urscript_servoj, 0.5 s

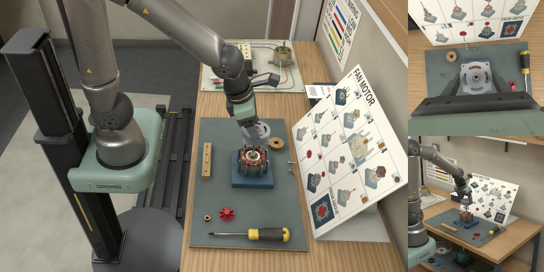R joints -7 -4 -16 132 4 30 -12, 439 -50 184, 38 0 -93, 0 -100 0, 72. Torso joints 470. Base. Camera 342 -717 802, -5 72 -69, 100 5 -2
servoj([-0.1241, -0.0708, -0.2712, 2.2980, 0.0698, 0.5315, -0.2076])
rq_move(88)
set_torso([0.470])
set_base([0.000, 0.000, 0.0000])

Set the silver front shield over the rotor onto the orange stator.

servoj([-0.1245, -0.0507, -0.2726, 2.3146, 0.0761, 0.4998, -0.2056])
rq_move(102)
set_base([0.000, 0.000, 0.0002])
